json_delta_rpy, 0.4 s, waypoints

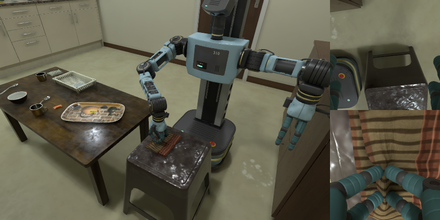R 521 -73 -2, 0 0 -100, -1 100 0, 0, tips 18 -9 129, 19 7 129, -19 8 129, -19 -9 129. L 489 446 277, 0 0 -100, 100 -9 0, 112, tips 19 66 131, 19 -66 131, -19 -66 131, -19 66 131. Camera 1128 350 705, -69 -44 -57, -54 84 1

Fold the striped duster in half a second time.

{"right": {"position": {"x": -2.0, "y": -7.3, "z": 11.3}, "thumb": {"thumb_x": 0.1, "thumb_y": 21.3, "thumb_z": -13.4}, "index": {"index_x": 0.0, "index_y": -31.2, "index_z": -22.5}, "middle": {"middle_x": 0.0, "middle_y": -32.0, "middle_z": -22.7}, "ring": {"ring_x": 0.0, "ring_y": 32.6, "ring_z": -22.7}}, "left": {"position": {"x": 0.0, "y": 0.1, "z": 0.0}}}
